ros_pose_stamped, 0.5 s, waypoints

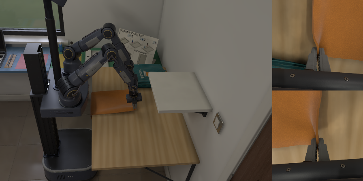R 521 -109 861, 15 5 -99, 99 -1 15, 4. L 521 110 860, 14 -7 -99, -99 0 -14, 4. Base. Camera 240 -1443 2172, 16 75 -64, 99 -13 9
right_pose: {position: {x: 0.5213, y: -0.1086, z: 0.8606}, orientation: {x: 0.708, y: 0.702, z: 0.069, w: 0.036}}
right_gripper: {position: 0.0039}
left_pose: {position: {x: 0.5212, y: 0.1098, z: 0.8599}, orientation: {x: -0.705, y: 0.705, z: -0.075, w: 0.027}}
left_gripper: {position: 0.0040}
base: {forward: 0.0000, left: 0.0000, turn_left: 0.000}

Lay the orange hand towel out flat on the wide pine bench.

right_pose: {position: {x: 0.5894, y: -0.1094, z: 0.8342}, orientation: {x: 0.710, y: 0.702, z: 0.055, w: 0.021}}
right_gripper: {position: 0.0055}
left_pose: {position: {x: 0.5881, y: 0.1089, z: 0.8327}, orientation: {x: -0.705, y: 0.706, z: -0.061, w: 0.012}}
left_gripper: {position: 0.0059}
base: {forward: 0.0001, left: 0.0000, turn_left: 0.000}
